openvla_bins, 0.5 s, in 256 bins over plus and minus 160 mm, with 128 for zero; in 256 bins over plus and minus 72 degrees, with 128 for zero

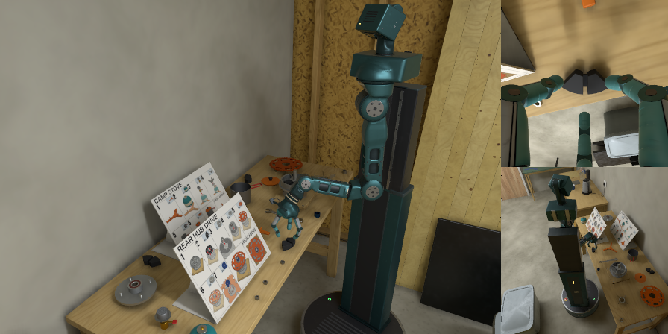R 160 282 1581, 2 91 42, 96 -13 23, 65, tips 0 -41 153, 35 20 153, -35 20 152. Base. Camera 996, -2 -91 -42

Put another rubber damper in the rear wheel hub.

129 144 137 128 128 128 112 128 128 128 128 128 128 128 128 128 128 128 128
